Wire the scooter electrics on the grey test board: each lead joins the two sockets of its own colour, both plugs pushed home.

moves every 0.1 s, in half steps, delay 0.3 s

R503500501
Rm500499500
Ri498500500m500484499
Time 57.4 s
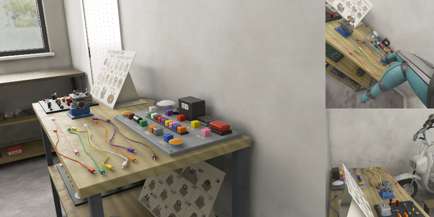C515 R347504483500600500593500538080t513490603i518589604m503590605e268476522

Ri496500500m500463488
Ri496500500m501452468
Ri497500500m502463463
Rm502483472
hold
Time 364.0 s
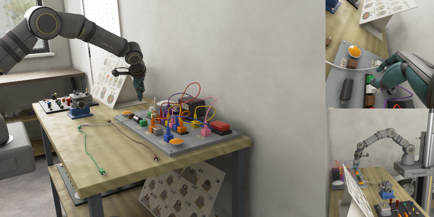C515 R473566545499600503507497600012t513522605i513557605m505537563e417491473

R430502493505506545500
R429510491505506545500
R430516493507504544500
R432522492507504544500
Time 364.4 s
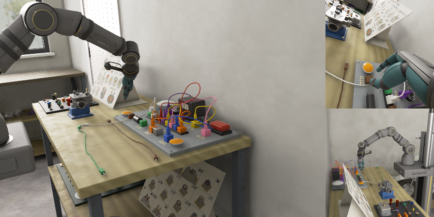C515 R459564544471595507512496599012t513522605i513557605m505537563e417489470

R434528493507504544500e514512497
R436536493505506545500
R439544494505506545500
R445552494505504545500
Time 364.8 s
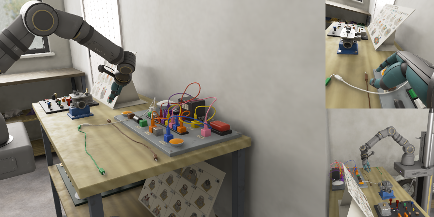C515 R445568543445583512516497599012t513522605i513557605m505537563e419490468

R452558496507504544500
R461558499505504539500
R472554499504504530500
R482540498503502520500
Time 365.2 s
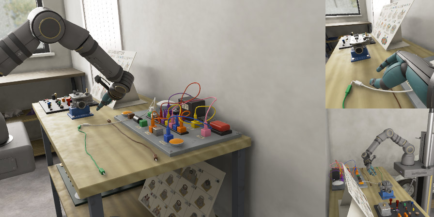C515 R433577542424563516520499598012t513522605i513557605m505537563e424497468

R489528500501502510500
R496514499
R497506499
R499502498500500500500
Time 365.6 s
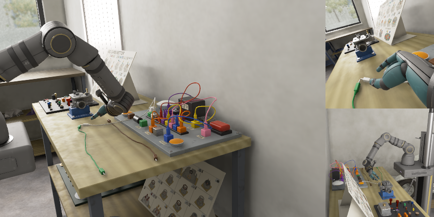C515 R429585542416550519522500598012t513522605i513557605m505537563e429505469

hold
hold
R493502505
R482506508
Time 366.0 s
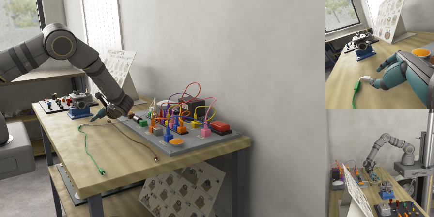C515 R428586542416550519522500598012t513522605i513557605m505537563e429506469

R465516516
R458522519500498500500
R464528517
R476530510
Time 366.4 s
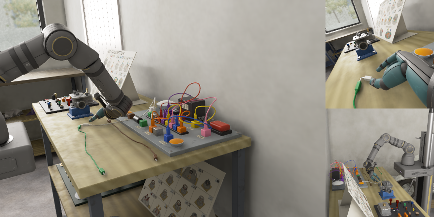C515 R425587543416550519522500598012t513522605i513557605m505537563e429506469

R491522503
R498512501
hold
R499502498
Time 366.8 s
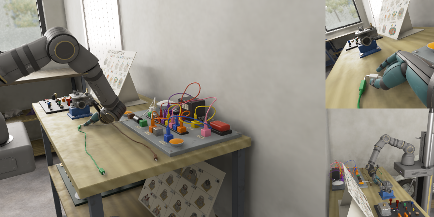C515 R420592546415550518521500598012t513522605i513557605m505537563e429509471

hold
Rt499505500i500497501
hold
R499502498500500500500t499505500i500496500
Rt499505500i500493500
Rt499505500i500493500
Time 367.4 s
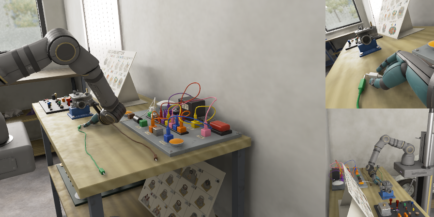C515 R420592546415550518521500598010t514523605i513556606m505537563e430510471

Rt499505500i500493500
Rt499505500i501492499
Rt499503500
Rt499506498i501491497m500500499
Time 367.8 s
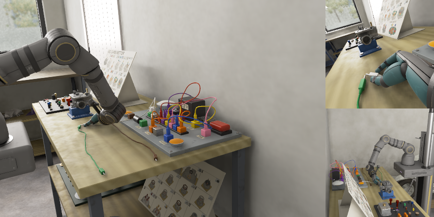C515 R420592546415550518521500598002t514529605i513551606m505537563e430510471

Rt499511496i501487495m500500497
Rt500515494i502484493
Rm500500497
Rt500516494i503484494m500500497
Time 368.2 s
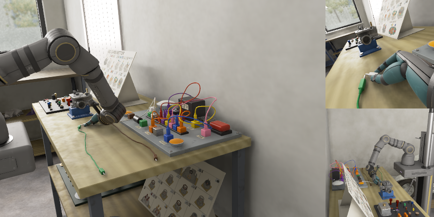C515 R420593546415550518521500598000t514530605i514548606m505537562e430510471

Rt500515494
hold
Rm500500497
hold
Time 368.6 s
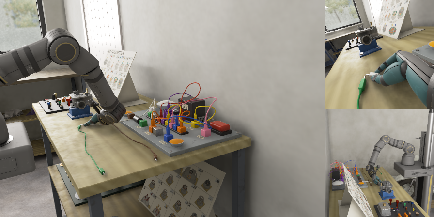C515 R420593546415550518521500598000t514531605i514548606m505537558e430510471

R502500499
R502494499m500500498
R502486499
R503464501500500494500t500512496i501485495m500500498
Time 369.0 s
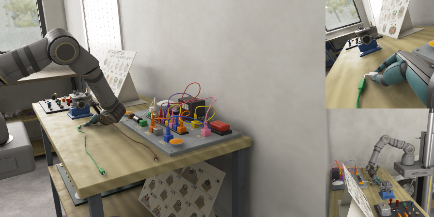C515 R420593546415550518521500598000t514531604i515548606m505537555e430510471

R504444501497500486500t501508498i500489497m500501498
R510426503495498474500t501507498i500491497m500500499
R513418506494496466500t502508498i502490497m500500501
R518412509494496460500t502511497i502489496m500500501
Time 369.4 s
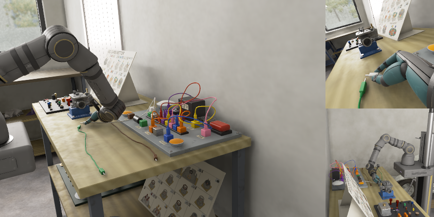C515 R420587546417554518521500598000t513531605i513548606m505537553e428504470

R523412511493496456500t502512496i502488496
R528414514493498456500t502514495i502487495m500500499
R533416516493498456500t502512496i502488496
R539420516494498458500t501508497i501492497
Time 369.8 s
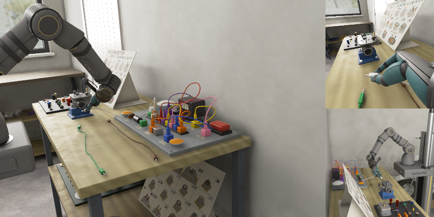C515 R424572547433573514519498598000t513530605i514548606m505538554e417488469

R545422518493496456500m500500501
R550426523493496456500
R558430526493496456500
R565438528494498458500
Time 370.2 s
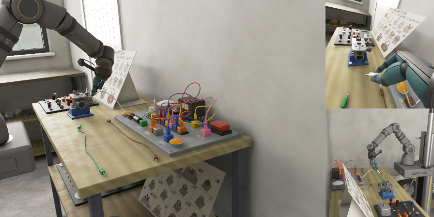C515 R432558551456590510517498599000t514530605i513548606m505538553e406479468

R570444531495498455500
R578454534495498455500t501510498i502490497
R585464536493496456500t501511497i502488496
R590480539493496456500t501512496i502487495m500500499
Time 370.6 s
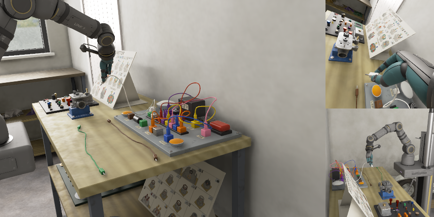C515 R444546556484599505514497599000t514530604i513548606m505538554e402478470

R595496541493498456500t501514495i502486495
R597516542495498455500t502515494i503484494
R597538540495498455500
R589564537493498456500
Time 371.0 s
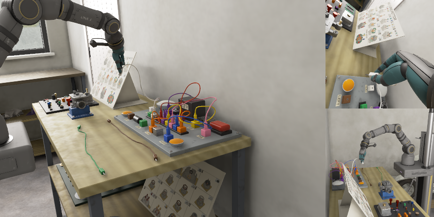C515 R462541563512599501511498599000t514530605i513548606m505538554e405484478

R577584533494498458500
R560602526496498463500
R542612517496498470500
R526602508497498480500
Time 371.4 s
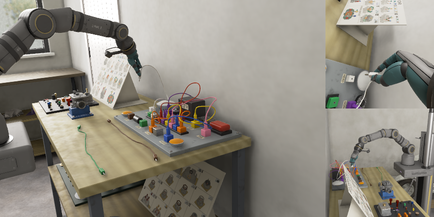C515 R479551571539592497509499600000t514531604i515548606m505538553e410496488

R512584504
R506554500501500496500t501512496i501485495m500500499
R501532497t501508498i500489497
R501514497t501507498i501491497m501500500
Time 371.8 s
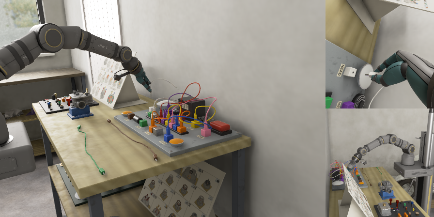C515 R485569574552585496508500600000t514531604i515548606m505538553e412505493

Rm500500501
R501500497m500500502
Ri501492497
hold
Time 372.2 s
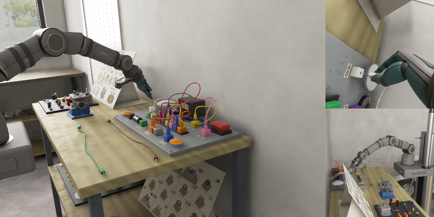C515 R486574574553585496508500600000t514530605i514548606m506538553e412507493

R499500498
R497502497504500499500
R497506497508500497500
R495510493512500498500
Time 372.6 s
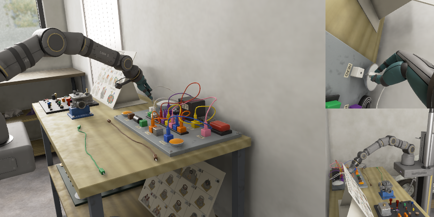C515 R486574574553585496508500600000t514530605i514548606m505538554e412507493

R496512495512500498500
R496510495
R499508498504500499500
R503506501
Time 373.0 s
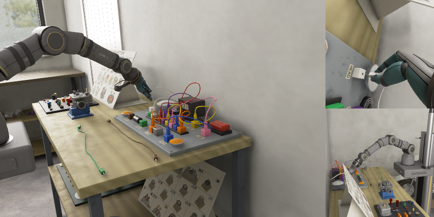C515 R485576573554584501508494599000t514530605i514548606m505538554e413505491

R504506501
R504504501
R502504499
R502506499
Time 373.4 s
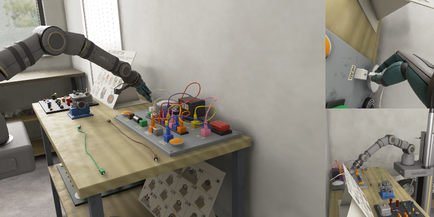C515 R485577573555584502508492599000t514530605i514548606m505538554e414506491

R499506498
hold
Rt501509497i501491497
Rt501510497i501489497
